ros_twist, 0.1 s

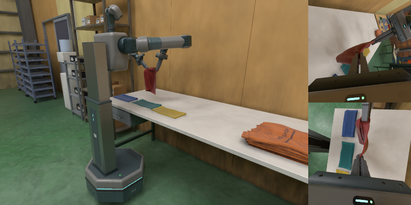R 519 -62 1130, -17 28 -94, 98 2 -17, 3. L 518 95 1132, 0 -82 -57, -26 -55 79, 6. Base. Camera -791 -1391 1356, 66 69 -30, 72 -69 -1

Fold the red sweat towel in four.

right_twist: {linear: {x: 0.000, y: 0.000, z: 0.000}, angular: {x: 0.00, y: 0.00, z: 0.00}}
right_gripper: {position: 0.000}
left_twist: {linear: {x: 0.000, y: 0.015, z: 0.000}, angular: {x: 0.00, y: 0.00, z: 0.00}}
left_gripper: {position: 0.007}
cmd_vel: {linear: {x: 0.000, y: 0.000}, angular: {z: 0.00}}
